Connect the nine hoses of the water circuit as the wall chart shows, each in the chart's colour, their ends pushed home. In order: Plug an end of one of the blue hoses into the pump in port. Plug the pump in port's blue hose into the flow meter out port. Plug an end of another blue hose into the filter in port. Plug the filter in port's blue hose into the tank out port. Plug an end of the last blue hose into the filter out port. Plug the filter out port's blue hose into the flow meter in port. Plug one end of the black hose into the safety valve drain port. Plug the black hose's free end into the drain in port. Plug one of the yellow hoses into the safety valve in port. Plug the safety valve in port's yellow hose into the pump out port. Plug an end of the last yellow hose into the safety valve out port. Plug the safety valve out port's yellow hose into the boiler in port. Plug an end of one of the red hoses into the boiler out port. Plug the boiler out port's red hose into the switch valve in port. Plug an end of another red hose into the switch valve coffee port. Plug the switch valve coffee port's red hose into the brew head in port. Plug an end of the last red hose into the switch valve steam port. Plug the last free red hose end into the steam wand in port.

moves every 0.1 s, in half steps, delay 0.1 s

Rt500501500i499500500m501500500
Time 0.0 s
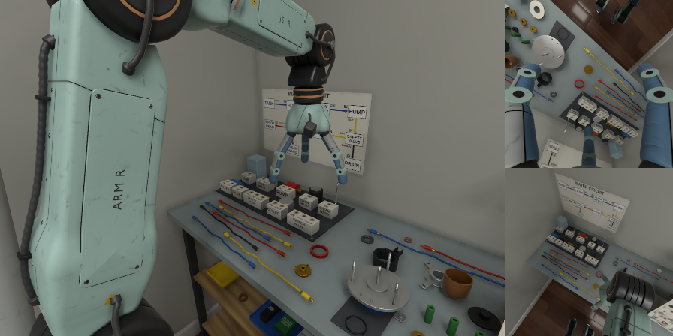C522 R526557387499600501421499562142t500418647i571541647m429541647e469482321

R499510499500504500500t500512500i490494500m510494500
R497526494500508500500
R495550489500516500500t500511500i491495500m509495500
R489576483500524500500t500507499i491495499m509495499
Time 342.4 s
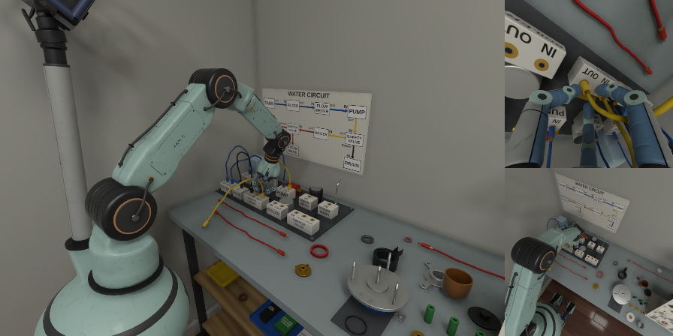C522 R504626500475595520430468564026t500479647i518510646m481510647e472515435

R510456490
R513446487
R513450490
R509470495
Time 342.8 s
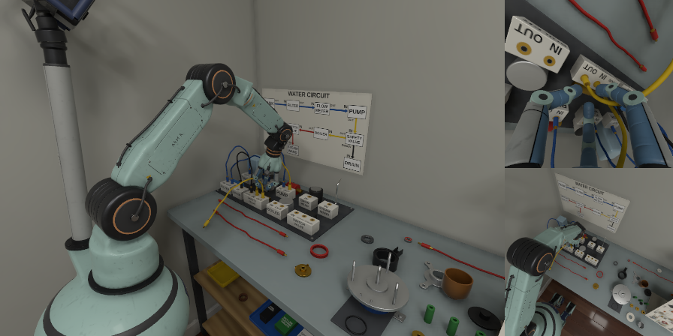C522 R506618498475595520430468564024t500480647i518510647m482510647e471511432

hold
R500500500
hold
hold
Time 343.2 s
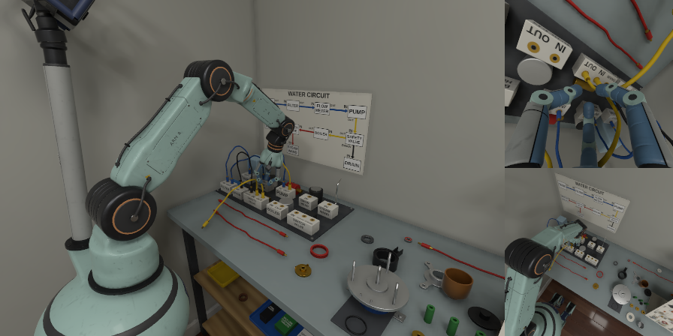C522 R507614497475595520430468564024t500480647i518510647m482510647e470510430

hold
R490500490494510501500
R480500477490524503500
R468498460485540506500
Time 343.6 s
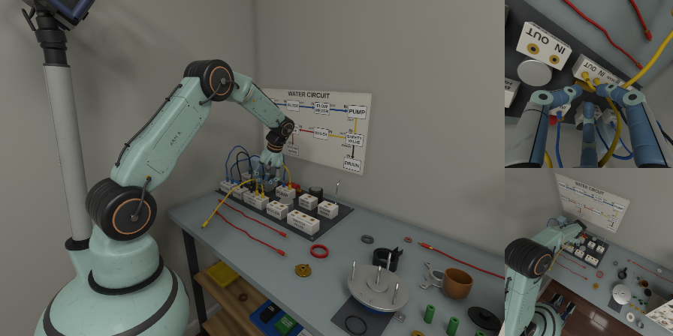C522 R506614496475595519432469566024t500480647i518510647m482510647e470509430

R455498444478554508500
R446498435474562510500
R445500431473566509500
R445500431472568506500
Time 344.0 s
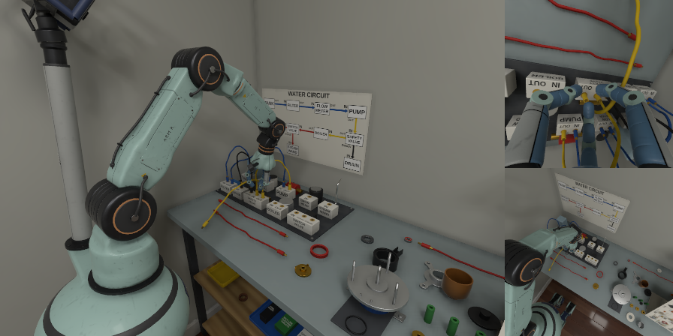C522 R497613485476596514464478590024t500480647i518510647m482510647e464501425

R440500433472568506500
R433504440472566506500
R424512454474564505500
R412520470472562503500
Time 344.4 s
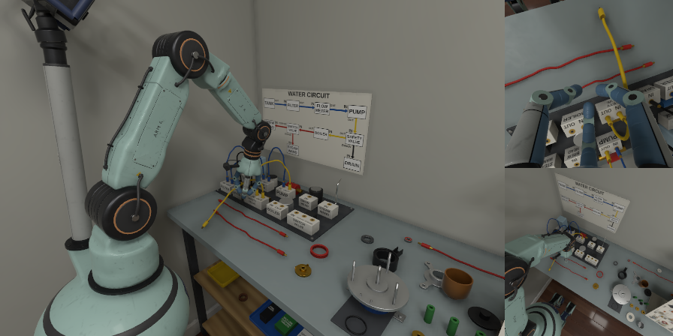C522 R484614471477597507513496599024t500480647i518510647m482510647e456493418

R401528481470562502500
R396530487473560499500
R395530489474556498500
R399532490475552496500
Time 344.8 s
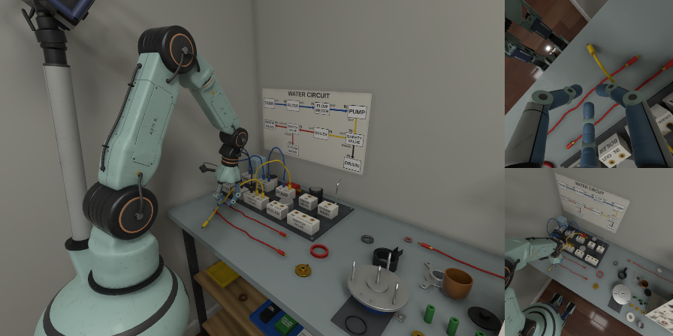C522 R463619466477597497556516582024t500480647i518510647m482510647e449491419

R409536493477548494500
R434546500482538494500
R465556506488526496500
R499556512496514499500
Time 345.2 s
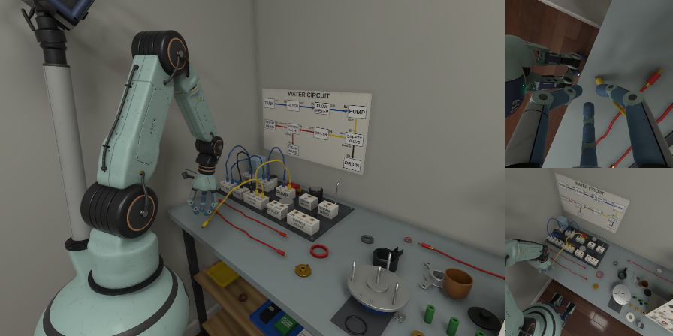C522 R444628464479597488580524554024t500480647i518510647m482510647e444493426

R522550517
R525534514
R517516508500500500500
R506504505
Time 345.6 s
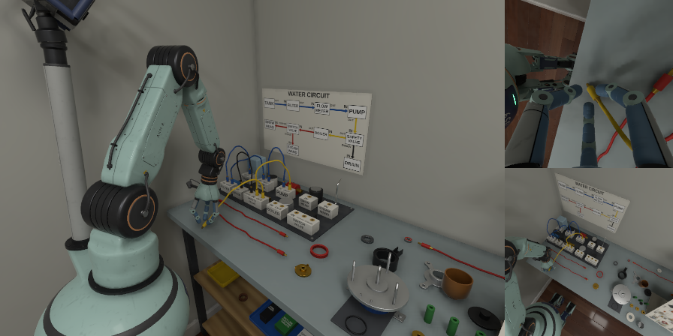C522 R446638467479597487584525549024t500480647i518510647m482510647e448500435

R502502501
hold
hold
R502504501500502503500
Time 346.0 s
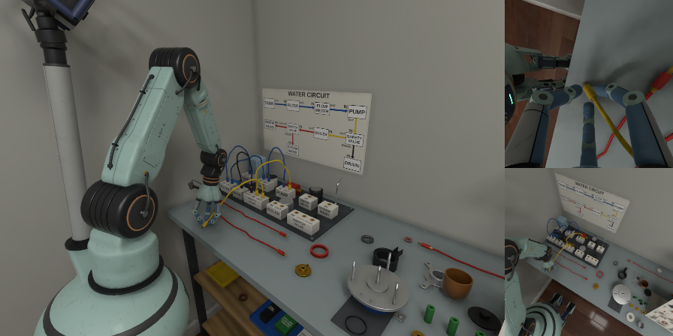C522 R447639467479597487584525549024t500480647i518510647m482510647e448501435

R502508504503502505500
R503510502502500507500
R502510501502500507500
hold
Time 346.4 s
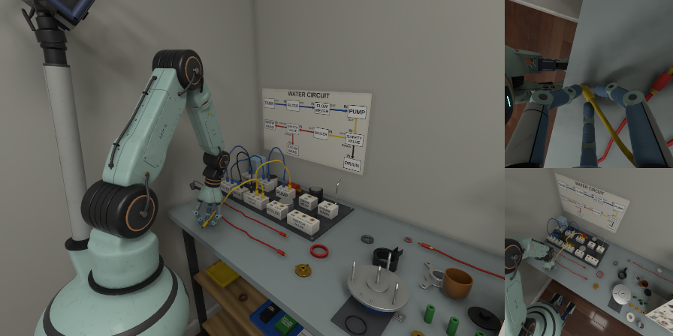C522 R447641468475596489583527549024t500480647i518510647m482510647e450502436

hold
R500500500
Rt500505500i495497500m504498500
hold
Rt500505500i495497500m504498500
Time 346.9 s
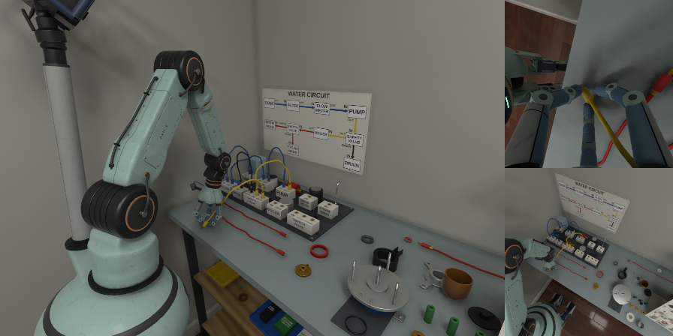C522 R447641468474596489583528549023t500481647i517510647m483510647e451503436

Rt500506500i494497499m505497500
Rt500506500i494497500
Rt500500499i497498500m501500500
Rt500508496i489494494m511494494
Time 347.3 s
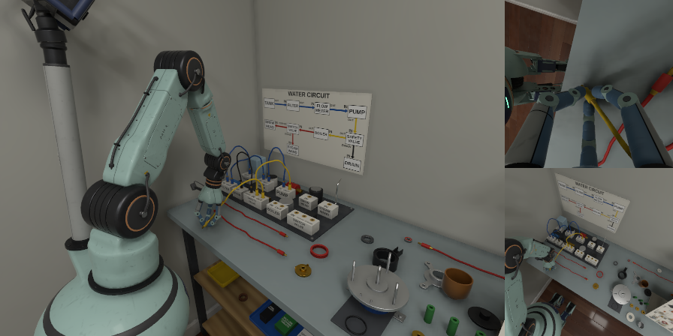C522 R447641468474596489583528549012t500487648i512507648m487508647e451503436

Rt500515490i480488485m520488486
Rt500522487i474485479m527485480
Rt500520488
Ri475487481
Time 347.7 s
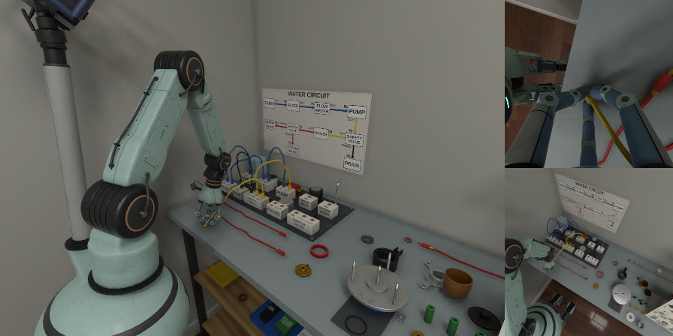C522 R447641468474596489583528549008t500489646i510505646m488506646e451503436

hold
hold
R505488504
R513474505503500500500
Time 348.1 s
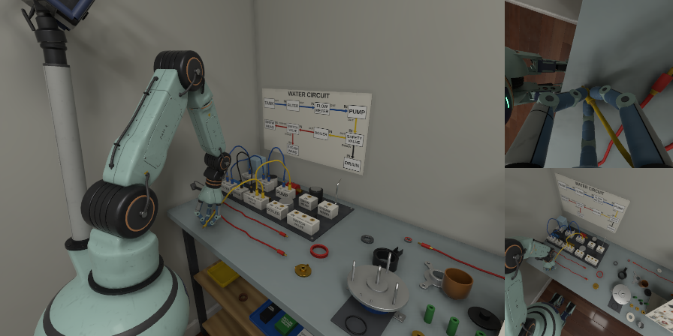C522 R447641468474596489583528549008t500489645i510505646m488506646e451503436

R529456505508496499500
R546440503516492495500
R568434494532484485500
R585436482544474473500
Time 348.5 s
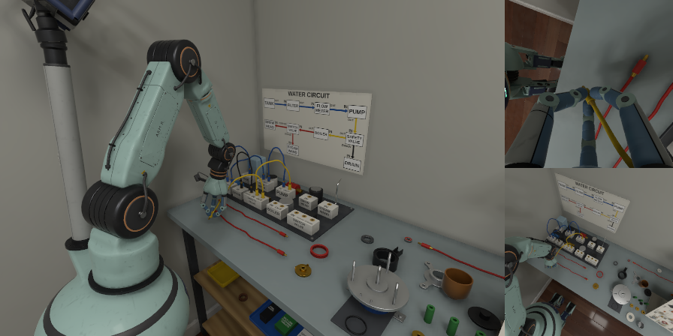C522 R455630469477597498581521555008t500489645i510505646m488506646e450497429

R595440475545468462500
R595444475541464454500
R592452483529462449500
R589460493520460452500
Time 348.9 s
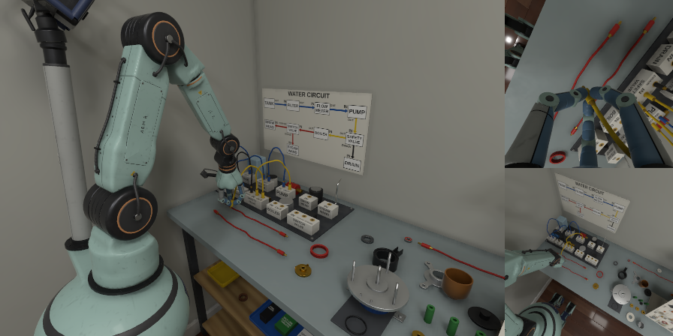C522 R476617465503596527565478573008t500489645i510505646m488506646e445486409

R580476512511460466500
R572494525505460481500
R564504538503458490500
R560508544506458495500t500518489i475489481
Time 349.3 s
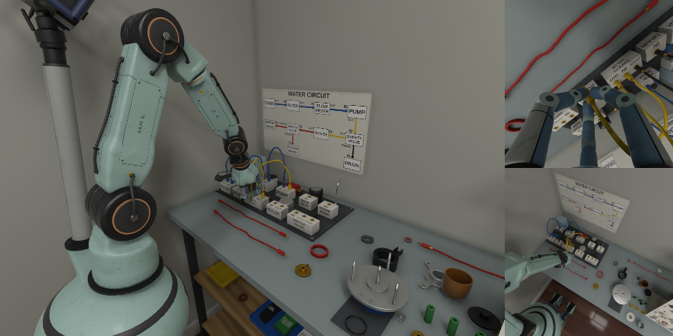C522 R494613468513592537534461585008t500489645i510505646m488506646e447485406

R558512546512458497500
R557512544518458496500
R554516542516462495500
R547520537514468495500
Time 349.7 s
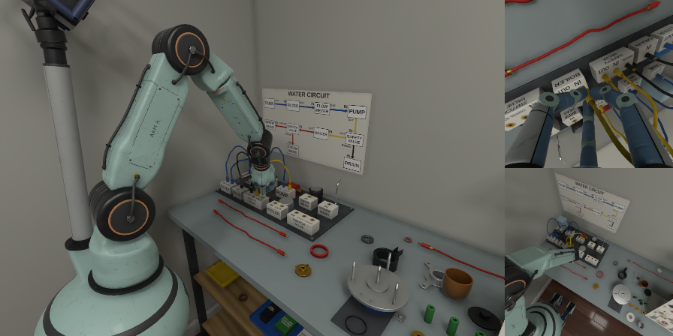C522 R506615478502588548506452587008t500489645i510505646m488506646e459492412

R539526531508472496500
R533528526504478498500
R524522518501484498500
R516516512501490498500
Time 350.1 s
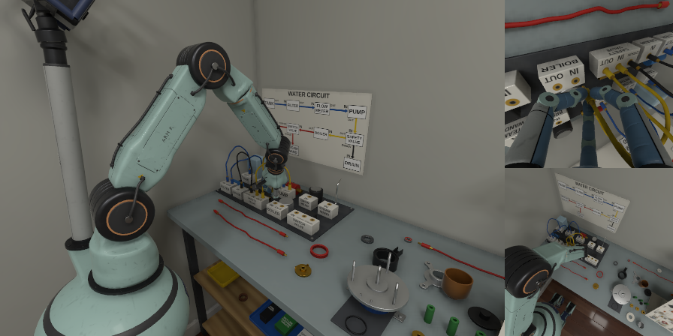C522 R514621485494585552488448584008t500489645i510505646m488506646e469501418

R508508506501494498500
R503502502
Rt500518490m526487481
hold
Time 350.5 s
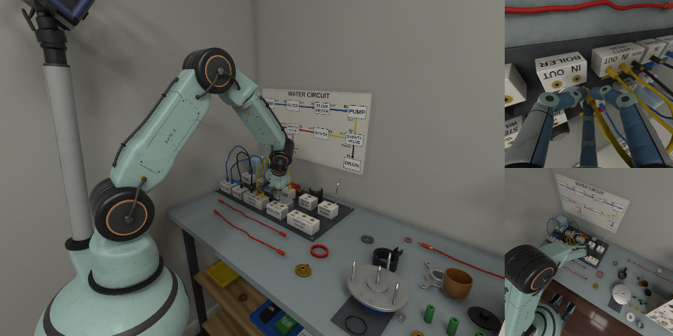C522 R515622486493585552484447583008t500489645i510505646m488506646e472504419

Rt499519489i473489481m528487480
R500508497497502500500i472488479m528486479
R501518496496500499500
R501520496496500499500
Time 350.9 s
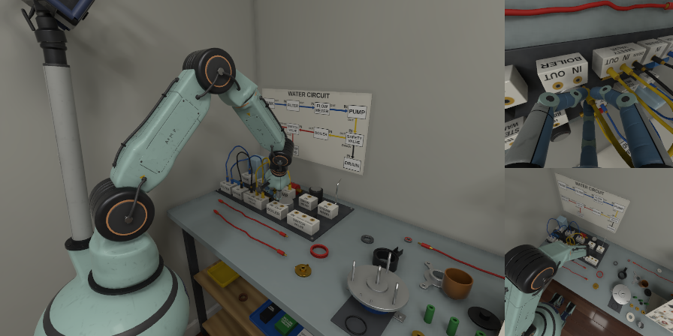C522 R515624485493586551485448584007t500489645i510505646m488507646e472504419

R500516497496500499500
R498510499
hold
R500500500
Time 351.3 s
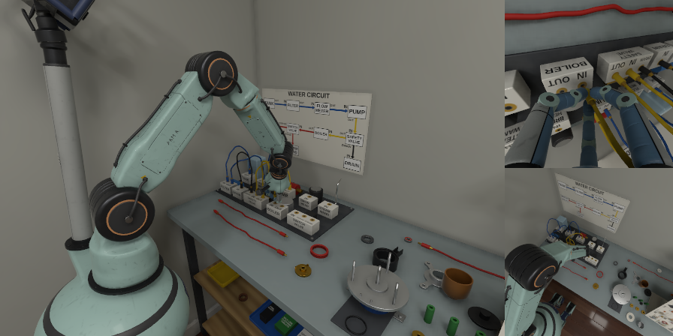C522 R515627485493587549484450585007t500489645i510505646m488507646e473505421

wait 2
R502502501
R503506502
R503508502
R503506502
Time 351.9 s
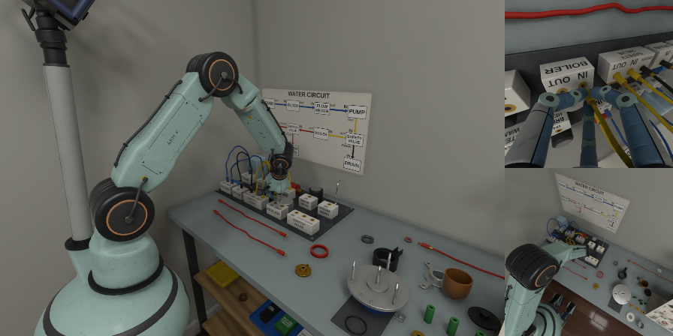C522 R516627485493587549484450585007t500489645i510505646m488507646e474506421

R500506503
R502508504
R502508504
R502508501
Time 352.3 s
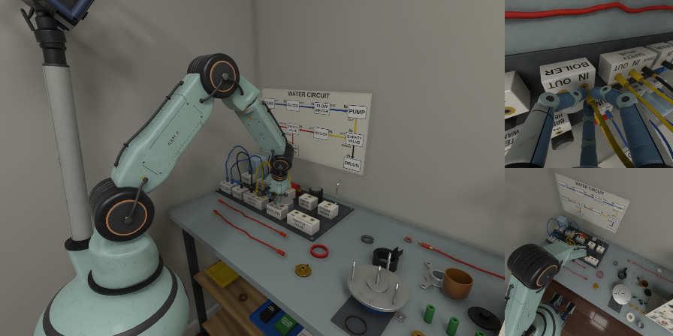C522 R516628485493587549484450585007t500490645i510505646m488507646e474507421

hold
hold
R502510504
R502516504t499518489i471489479
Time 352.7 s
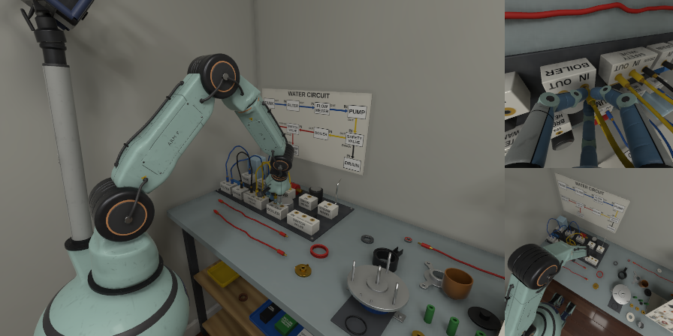C522 R516629485493587549484450585007t500490645i510505646m488507646e475507421

R502518504
R500518503
R500518503500500500500t499516490i472487479
Rt500518489i474483479m527483480
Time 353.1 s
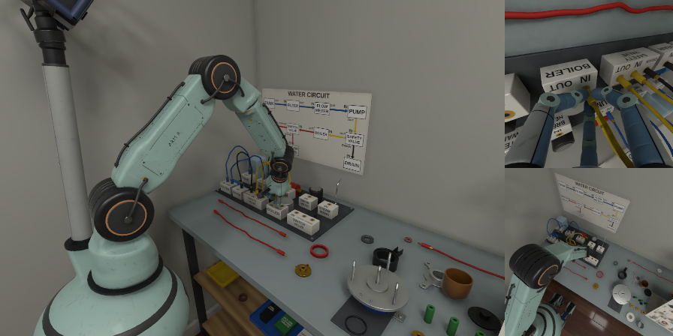C522 R516630485493586550484450585007t500492644i509508646m488508646e475508422

hold
hold
R500504503
R500496503t500513492i479487486m521487486
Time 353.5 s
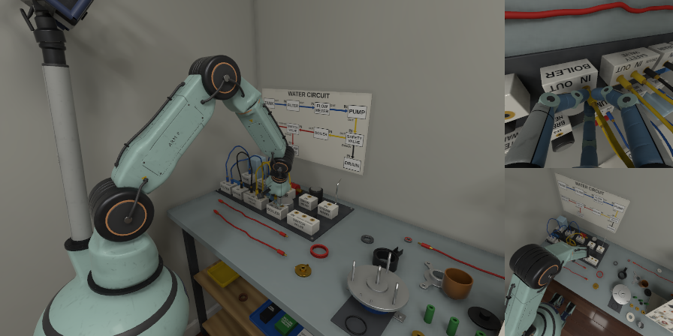C522 R516630485493586550484450585007t500492644i509507646m488508646e475508422

R500496503t500505497i492496496m508496496
Rt500500499i500502500m500501500
R500498500t500499499i502503500m498503500
Rt500499499i502503500m498503500
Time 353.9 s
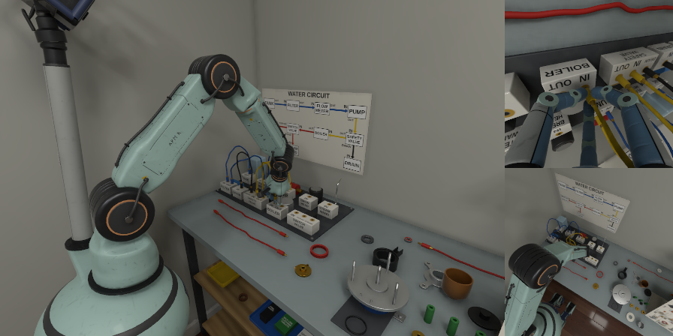C522 R516629485493587550484450585011t500489645i511507646m487508646e475507422

hold
hold
Rm500499500
Rm501499500
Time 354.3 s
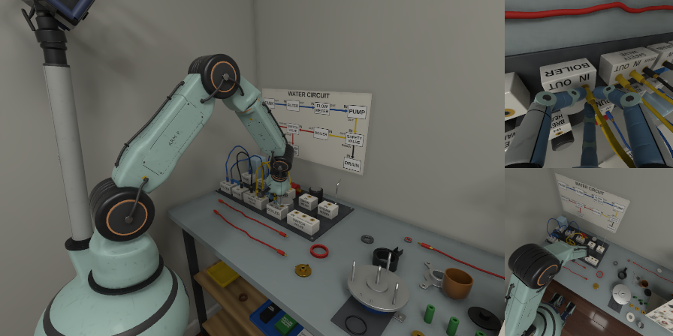C522 R516629485493587550484450585015t500487644i513509646m485510646e475507421

R500496503494500501500
R502492507488500499500
R501488508485500496500t500501499
R499484507485500496500
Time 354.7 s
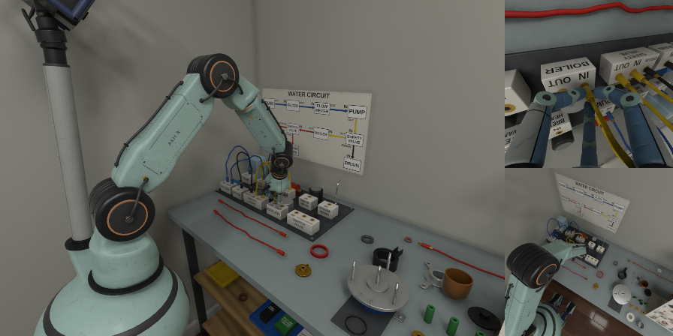C522 R516628486494589545484455588015t500487645i513509646m486509646e474507422

R501482506486500499500
R502482504486500499500
R502488501t500502499
R500496500
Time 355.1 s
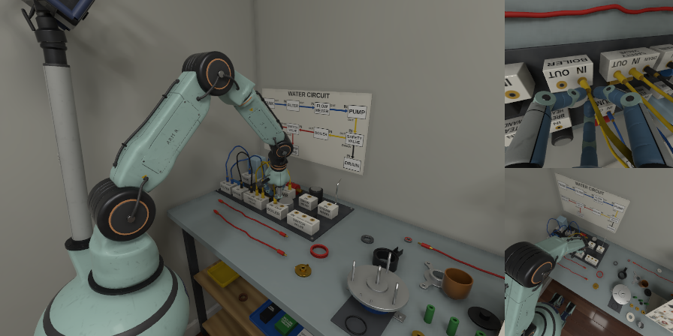C522 R516624487495593535483464592014t500488644i513509646m486509646e471505423

R500500500
Rt500500501
hold
R497504498
R495506496t500495502i497497500m503497500
R495504496
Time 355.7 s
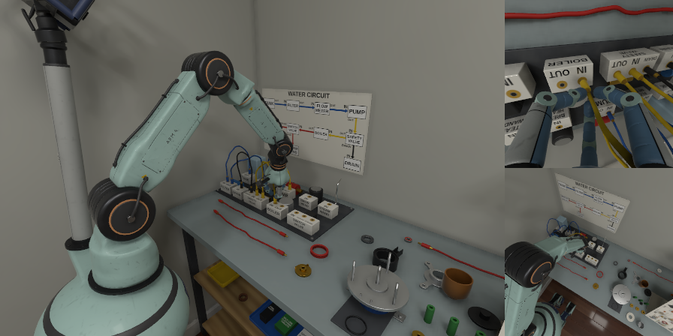C522 R516625486495593535483464592014t500488645i513509646m486509646e471505423

R498502499i497497500m503497500
Ri497497500m504498500
Ri497497500m504498500
Ri496497500m504498500
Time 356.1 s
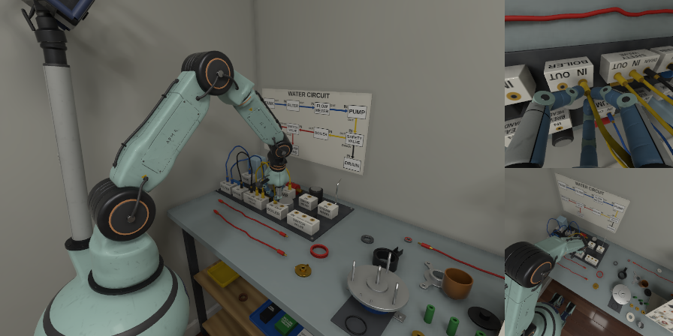C522 R516625486495593535483464592010t500483646i509506646m490506646e471505423

Ri496498500m504497500
Ri501500500m504497500
Ri501500500m505497500
Rt500506498i491495495m508496495
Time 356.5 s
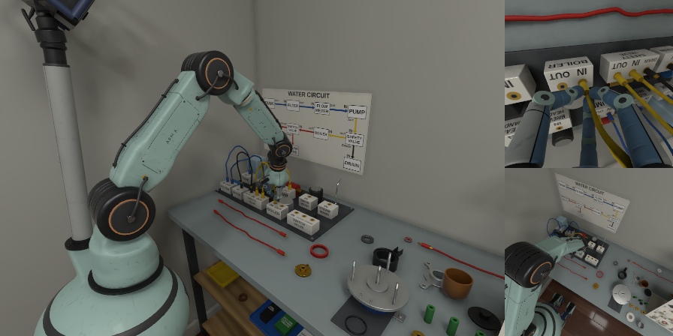C522 R516625486495593535483464592008t500483646i509505647m493504647e471505423

Rt500512495i483491490m514492490
Rt500516492i476487484m520488484
Rt500512494i481490488m517491488
R503506500t500512494i480490487m518490487
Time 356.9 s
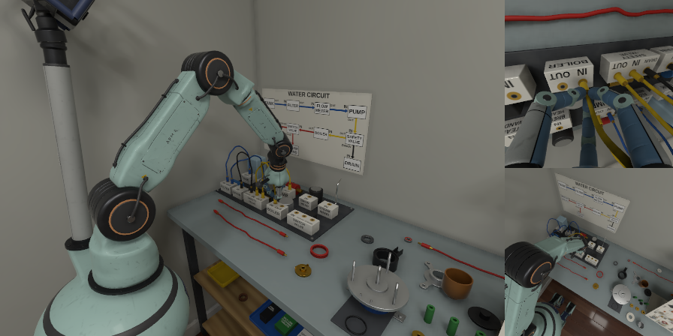C522 R516625486495593535483464592003t500487645i507503646m494503647e471505423

R506510499t500510495i481490488m516491488
R506516499t500512494i479489486m519489486
R502524501t500514493i477488484m521488484
R500532500t500515492i475486482m522487482
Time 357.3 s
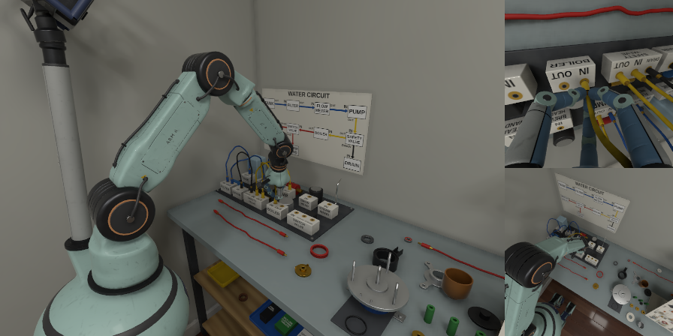C522 R516625486495593535483464592002t500488645i507504646m495504646e471506423

R499536502
R499536504
R499536504
hold
